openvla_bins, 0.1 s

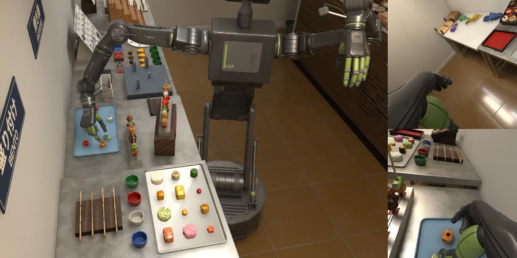R -416 24 1696, 38 77 51, -19 61 -77, 36, tips 15 12 125, 15 82 126, 6 43 74, -10 40 66, -21 39 59. L 482 -181 1217, -3 78 63, 5 -63 78, 96, tips 15 12 123, 21 -106 124, 4 -106 125, -13 -107 122, -28 -104 102. Base. Camera 1161, 3 -78 -63

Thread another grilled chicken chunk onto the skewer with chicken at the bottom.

128 128 128 128 129 128 95 128 128 128 128 128 128 128 128 128 128 128 128 128 128 128 128 128 128 128 128 128 255 128 128 128 128 128 128 128 128 128 128 128 128 128 128 128 128 128 128
